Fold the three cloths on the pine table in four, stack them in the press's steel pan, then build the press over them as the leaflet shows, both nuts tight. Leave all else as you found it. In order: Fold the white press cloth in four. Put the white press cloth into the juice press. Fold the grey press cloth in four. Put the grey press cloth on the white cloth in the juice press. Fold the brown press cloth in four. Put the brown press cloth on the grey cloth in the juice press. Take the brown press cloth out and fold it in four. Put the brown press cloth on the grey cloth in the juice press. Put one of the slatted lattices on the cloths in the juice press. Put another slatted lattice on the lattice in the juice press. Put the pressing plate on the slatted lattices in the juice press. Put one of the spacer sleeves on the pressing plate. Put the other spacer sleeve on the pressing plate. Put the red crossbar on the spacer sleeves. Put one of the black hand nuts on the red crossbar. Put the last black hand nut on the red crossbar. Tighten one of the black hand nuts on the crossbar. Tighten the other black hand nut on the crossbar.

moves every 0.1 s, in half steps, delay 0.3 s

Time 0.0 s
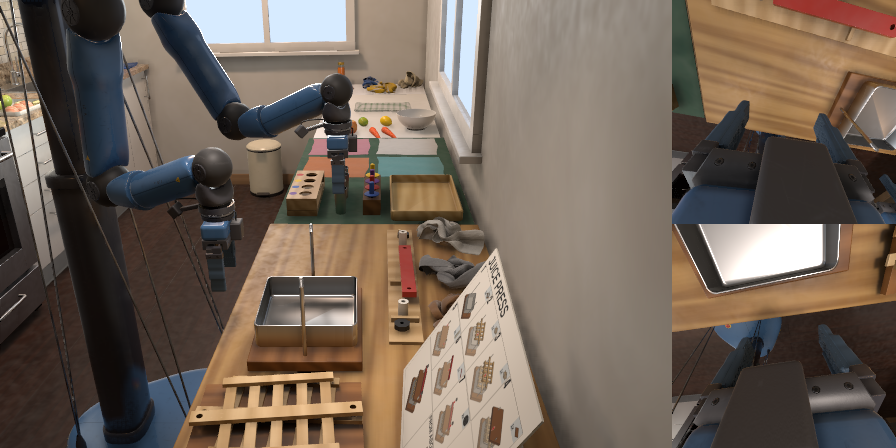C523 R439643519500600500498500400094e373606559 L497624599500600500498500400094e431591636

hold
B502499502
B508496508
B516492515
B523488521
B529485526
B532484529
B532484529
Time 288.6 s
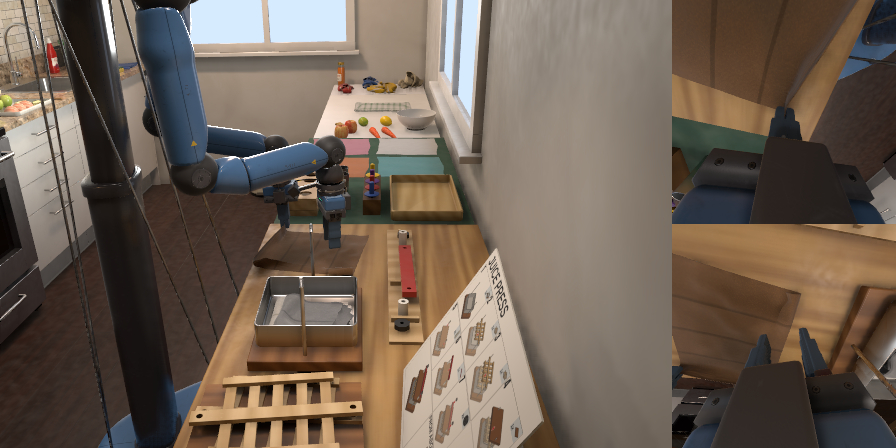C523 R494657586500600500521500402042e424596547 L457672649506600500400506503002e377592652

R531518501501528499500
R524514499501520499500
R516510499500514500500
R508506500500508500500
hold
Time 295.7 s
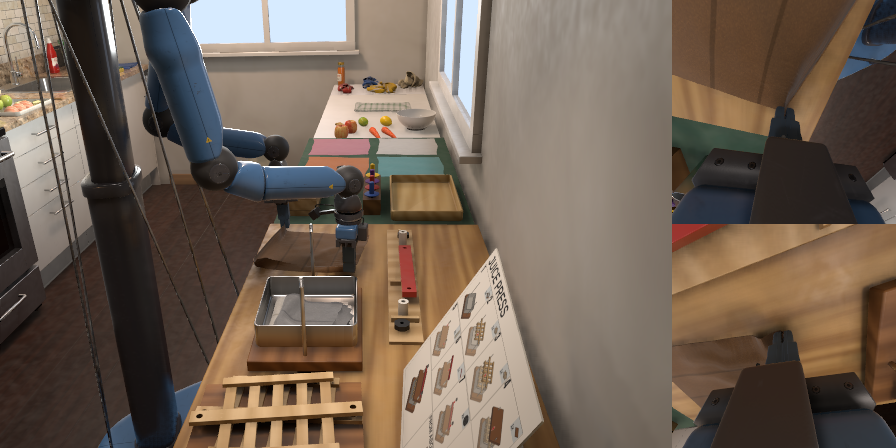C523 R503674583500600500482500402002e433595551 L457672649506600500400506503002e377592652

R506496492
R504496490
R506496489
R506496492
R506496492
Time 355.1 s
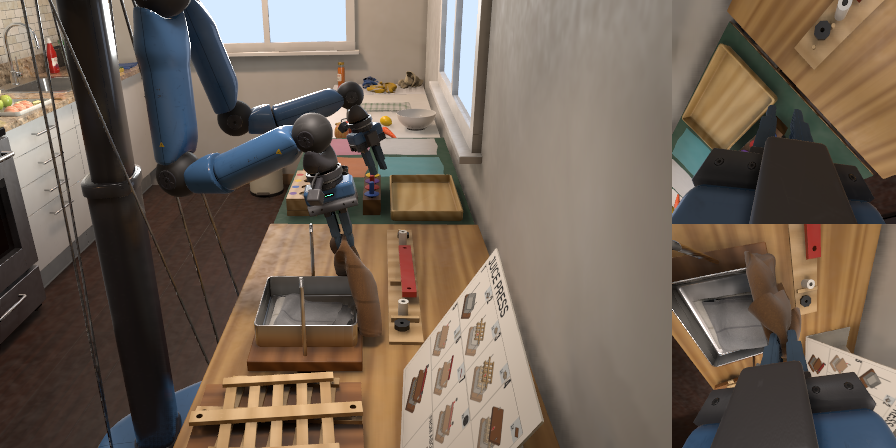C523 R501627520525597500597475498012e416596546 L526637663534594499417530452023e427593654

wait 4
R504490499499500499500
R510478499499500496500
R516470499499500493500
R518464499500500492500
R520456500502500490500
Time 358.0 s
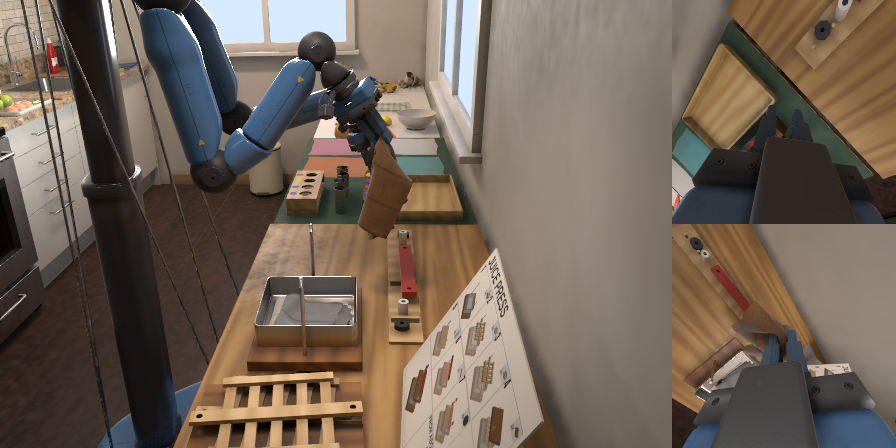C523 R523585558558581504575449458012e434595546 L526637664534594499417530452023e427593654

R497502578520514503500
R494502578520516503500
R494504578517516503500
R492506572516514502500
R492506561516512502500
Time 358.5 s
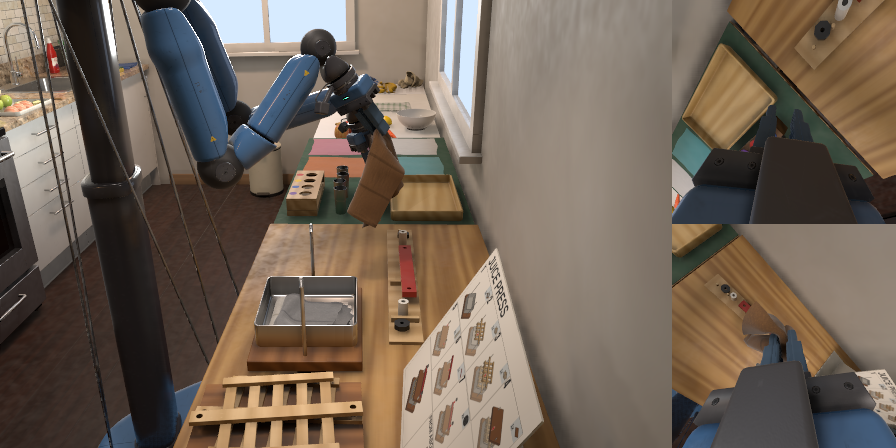C523 R522586582558581510566461436012e437594553 L526637663534594499417530452023e427593654

R492506547513508502500
R494504534507506502500
R497502517504504501500
R500500506
hold
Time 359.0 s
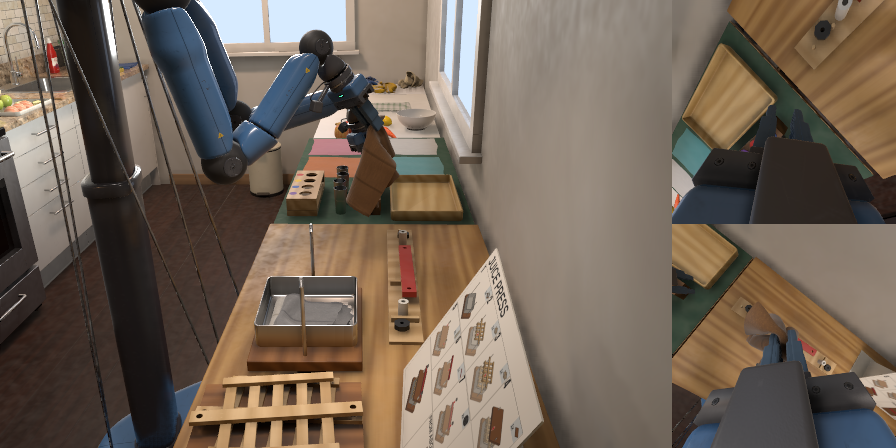C523 R520588598557581513560470426012e437593557 L526637664534594499417530452023e427593654

hold
hold
hold
hold
hold
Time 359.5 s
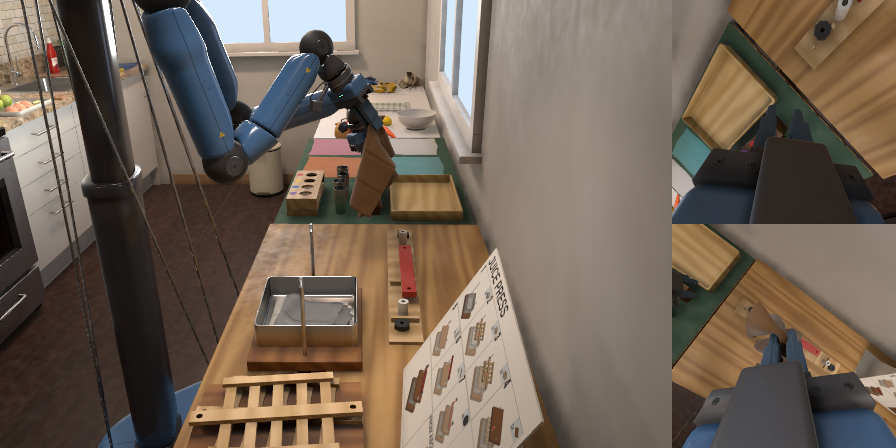C523 R521588599557581514559471425012e438593557 L526637663534594499417530452023e427593654

hold
hold
hold
hold
hold
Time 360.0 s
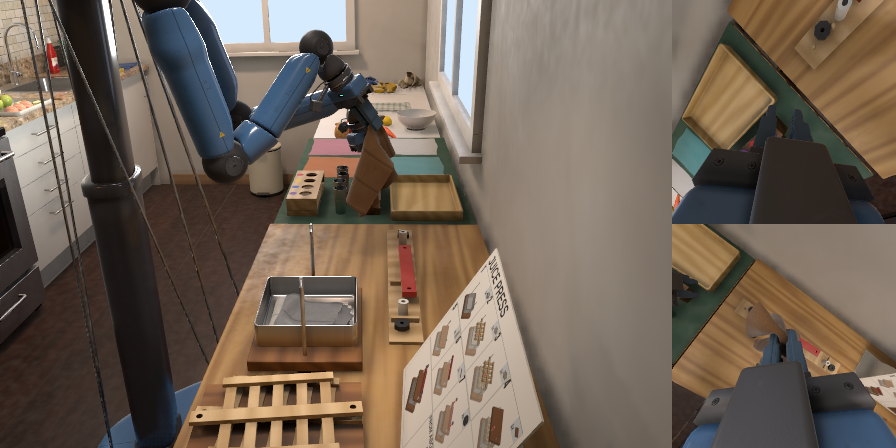C523 R521588599557581514559471425012e438593557 L526637663534594499417530452023e427593654

hold
hold
hold
hold
hold
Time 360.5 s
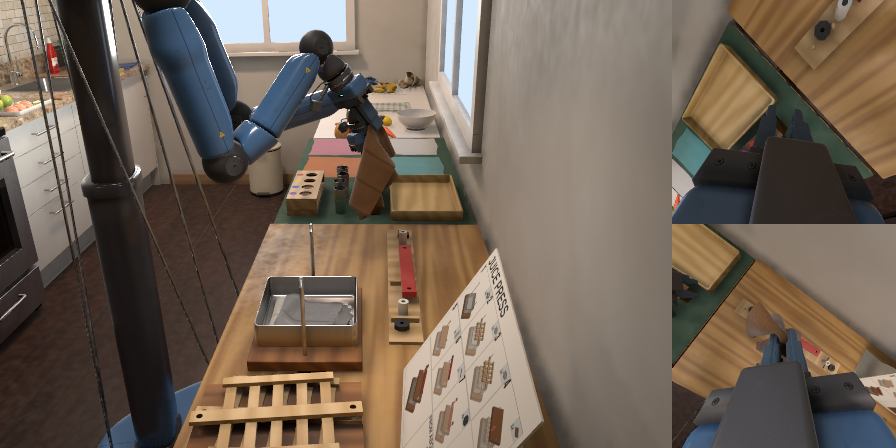C523 R521588599557581514559471425012e438593557 L526637663534594499417530452023e427593654

hold
hold
hold
hold
hold
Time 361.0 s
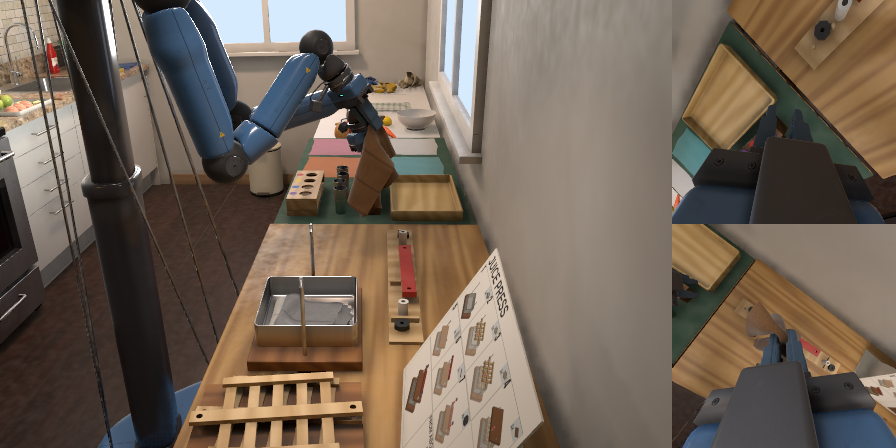C523 R521588599557581514559471425012e438593557 L526637663534594499417530452023e427593654

hold
hold
hold
hold
hold
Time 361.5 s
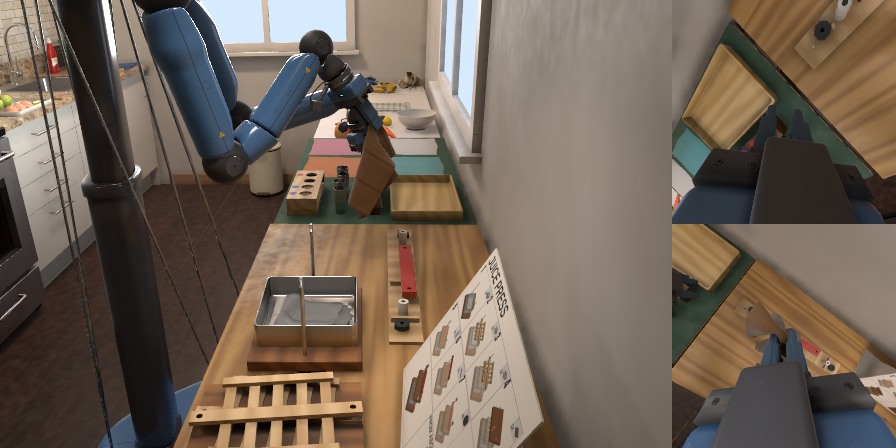C523 R521588599557581514559471425012e438593557 L526637663534594499417530452023e427593654

hold
hold
hold
hold
hold
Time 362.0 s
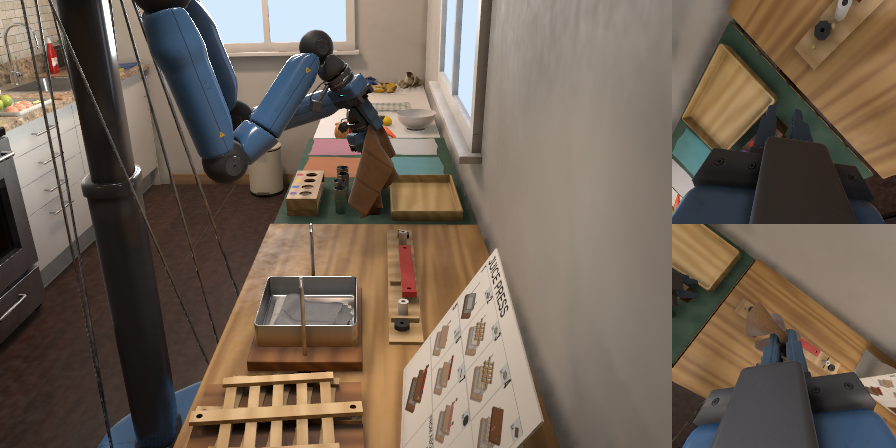C523 R521588599557581514559471425012e438593557 L526637663534594499417530452023e427593654

hold
hold
hold
L497500494494504500503
L495498486487510498506
L493498481483514497500
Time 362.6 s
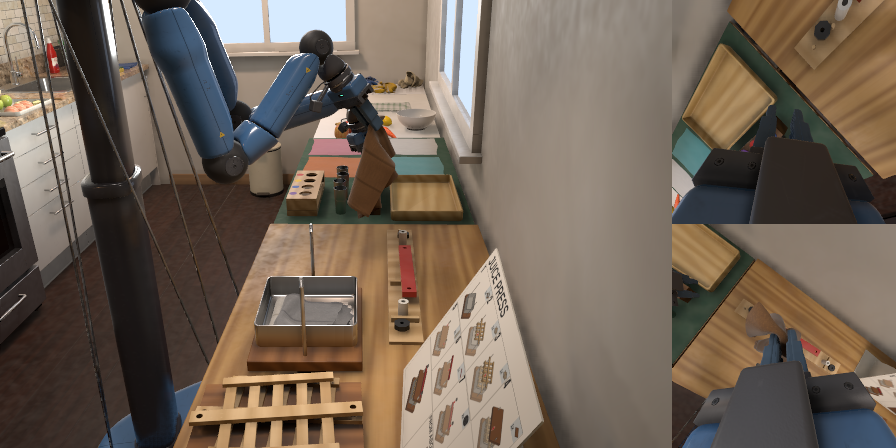C523 R521588599557581514559471425012e438593557 L526637663534594499417530452023e427593654

L490498479480516497510
L491496476477518497500
L491496473475520497504
L491498473473520495500
L491498473475520497503
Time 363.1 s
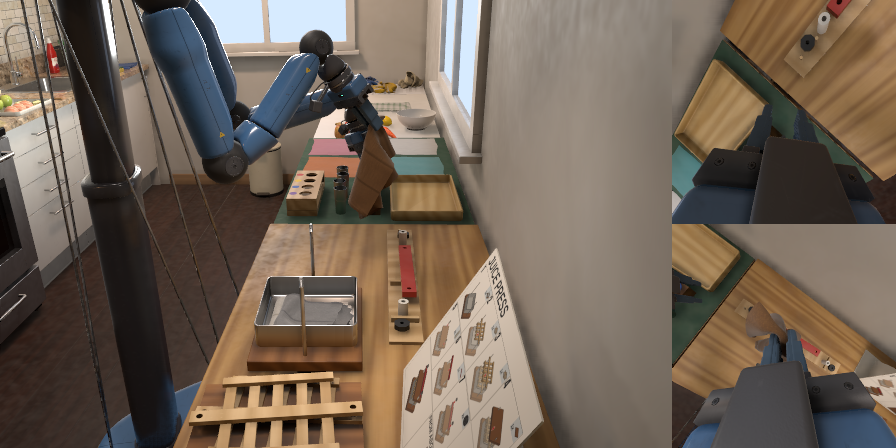C523 R521588599557581514559471425012e438593557 L524636659535592482413525458033e426593655

L491496473475520497500
L492496474473520498500
L491498476472520502500
L491498476473518504504
L491498476474518505500
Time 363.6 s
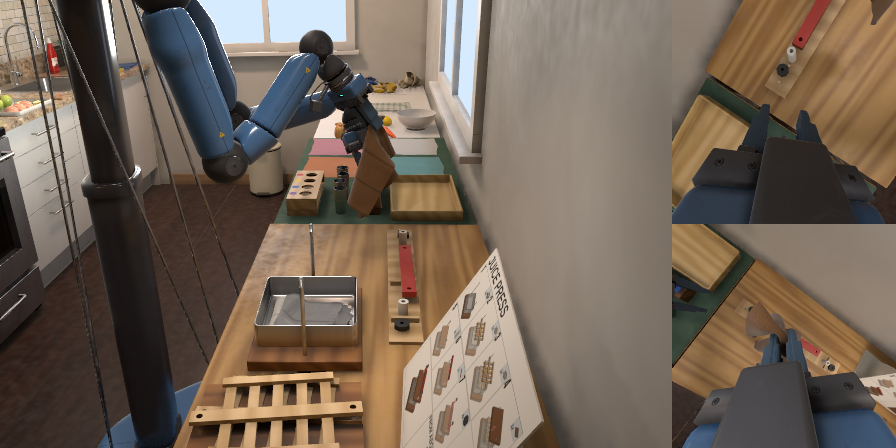C523 R521588599557581514559471425012e438593557 L522636652533584456407520469040e426593657

L491500476473518507500
L492500477473518507500
L489502477473518507504
L490504479473516507500
L492504480473516507500
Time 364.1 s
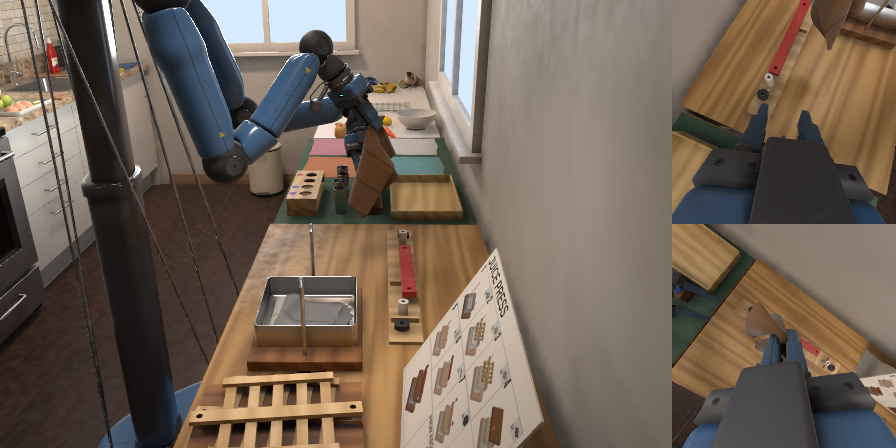C523 R520588599557581514559471425012e438593557 L520635645520570431402510482044e432591661

L492502483476516504500
L493502484479514504500
L495502489484510504500
L496500493489508503503
L496500496
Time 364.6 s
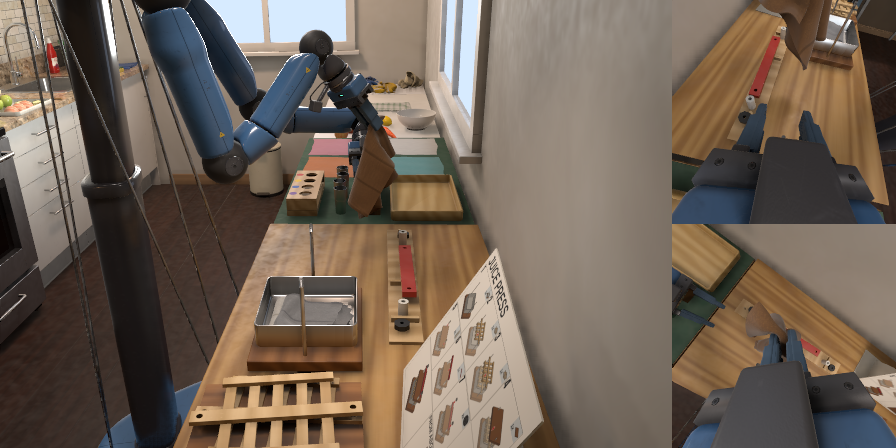C523 R521588599557581514559471425012e438593557 L517636639504550414400502497048e442587665

L499500499
hold
hold
hold
hold
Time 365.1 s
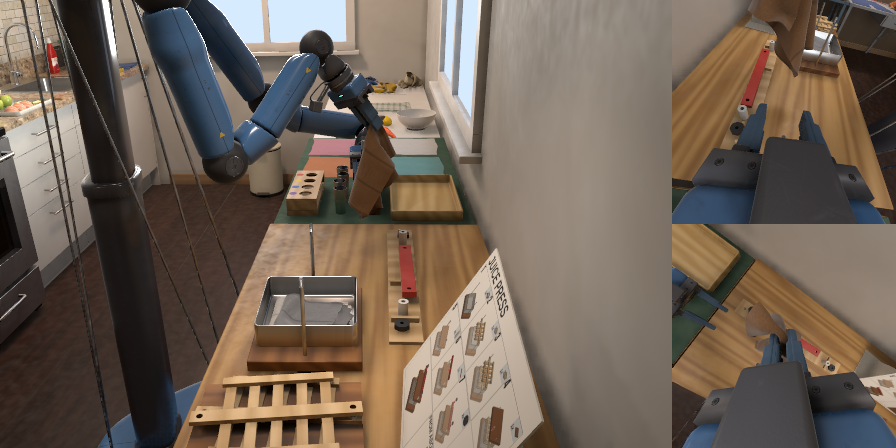C523 R521588599557581514559471425012e438593557 L516637637498542409400500503051e447584666

hold
hold
hold
hold
hold
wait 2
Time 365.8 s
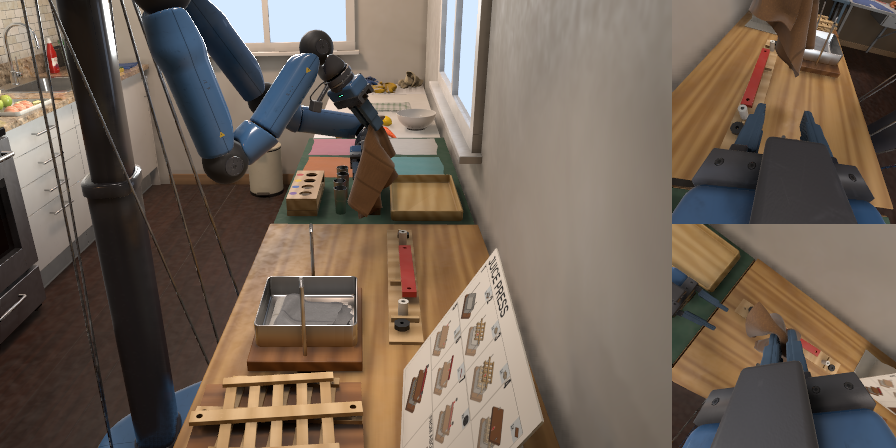C523 R521588599557581514559471425012e438593557 L516637638498542409400500503051e447584666

R500488500500500497500 L500492497494500500500
R503474500502500493500 L500486494487500501500
R506462500503500492500 L502480493482498501500
R506454500502500490500 L503474492479498501500
R507448499502500490500 L503470489477500500500
R508444500503500489500 L502466487475500500500
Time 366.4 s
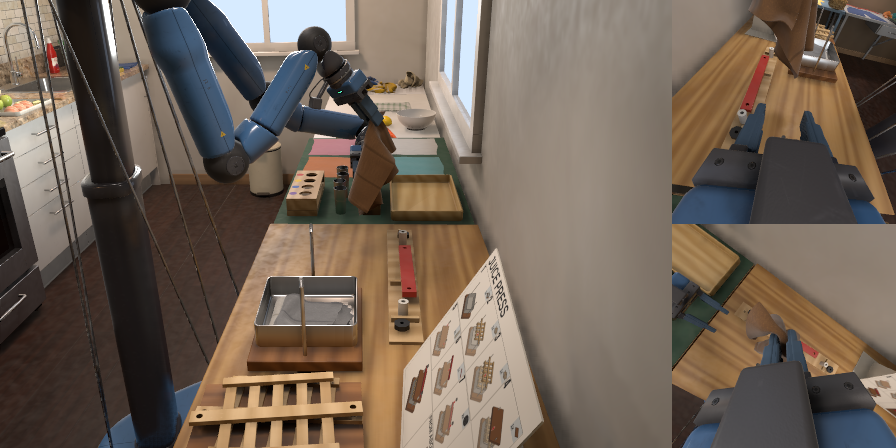C523 R521584599560579514558469425012e438593557 L516635637498536407400500503051e448583667

R508444500502500487500 L500464486473498501500
R508442500502500487500 L502464484473498501500
R507442499504500487500 L502464484475500500500
R507444499504500487500 L502462484475500500500
R510444499503500486500 L500460483473498501500
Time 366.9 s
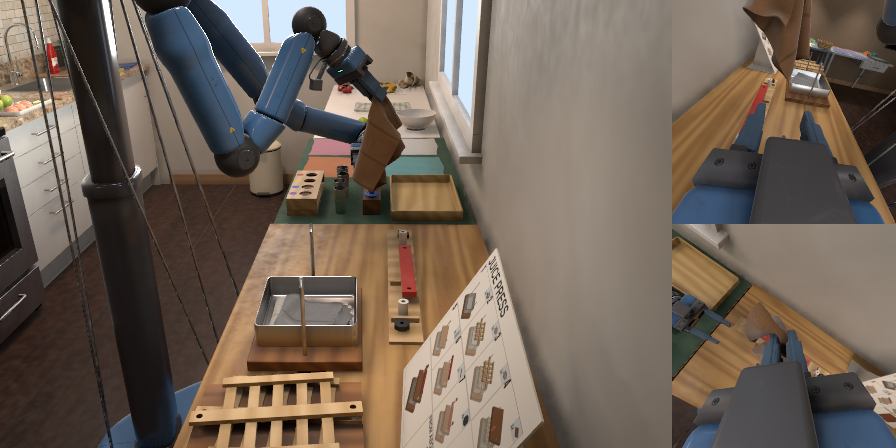C523 R523569599568572516555465424012e443591561 L517626633499514401400500501051e450581668

R510442499503500486500 L500460483473498501500
R508442500503500486500 L499460482475498500500
R508444500503500486500 L500458480475498500500
R508448500502500487500 L498462480477500500500
R507454499502500490500 L499466482480500500500
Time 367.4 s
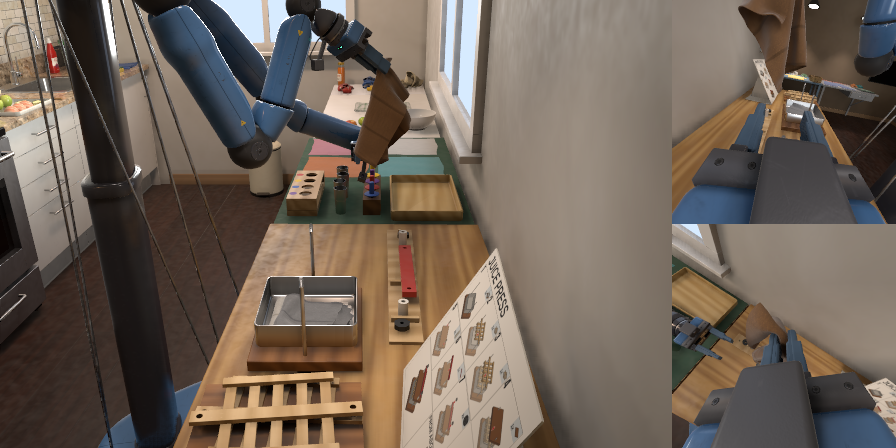C523 R526553598576562518550461423012e450588566 L518615629500489401400500500051e453580667

R506466500503500492500 L500474486484500501500
R503476500502500493500 L499480490487500501500
R501486499
R500494500
hold
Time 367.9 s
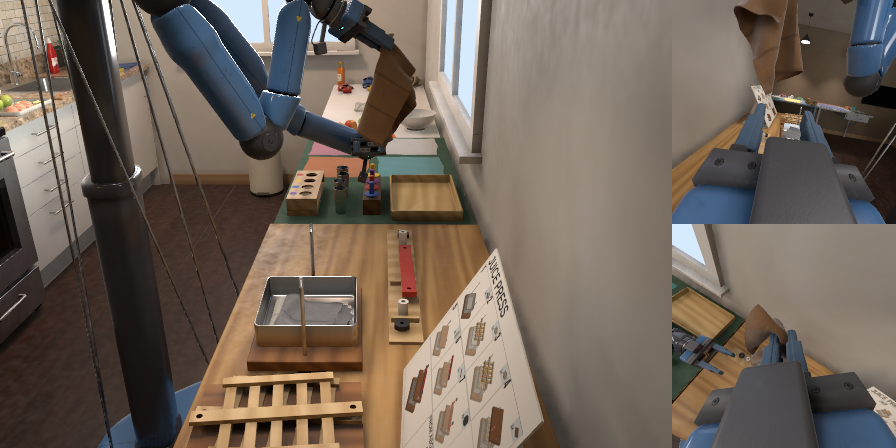C523 R528541598582553520546458422012e456584570 L518606624501470405400500499051e451582663

hold
hold
hold
hold
hold
L500498500
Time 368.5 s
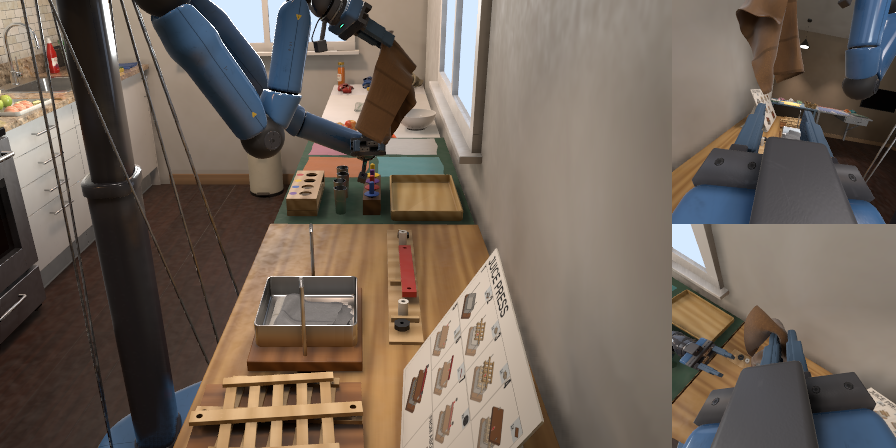C523 R528540598582553520546457422012e456584571 L518606624501469405400500499051e451582663

hold
hold
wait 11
R500500500500494500500
R499500501500488500500
R497498500500482500500
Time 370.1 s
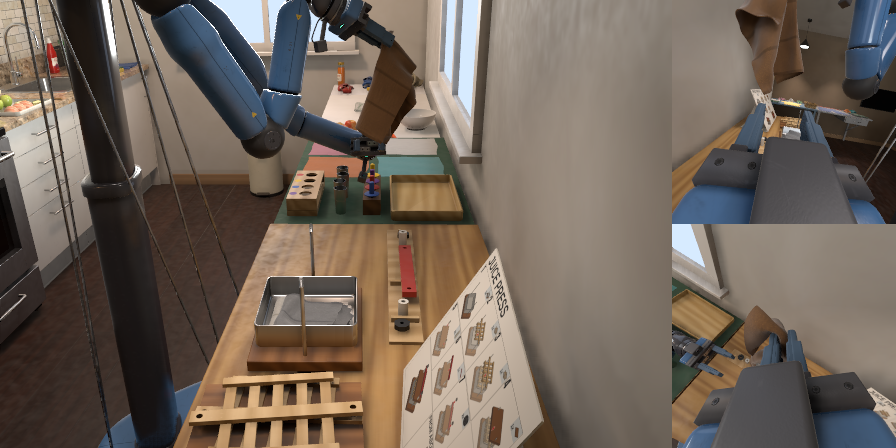C523 R528540598582553520546457422012e456584571 L518605624501469405400500499051e451582663

R497498500500478500500
R499500499500476500500
R497500500500474500500
R496500501501472501500
R496500501501472501500
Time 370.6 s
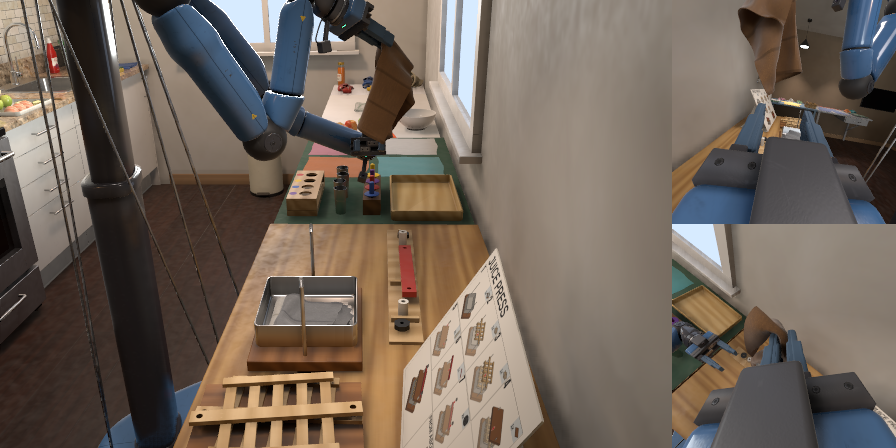C523 R528540599579553532557457430012e458584567 L518605624501469405400500499051e451582663

R497500500501472499500
R497498500501472499500
R497500500500472500500
R496500501500472500500
R496498501500472500500
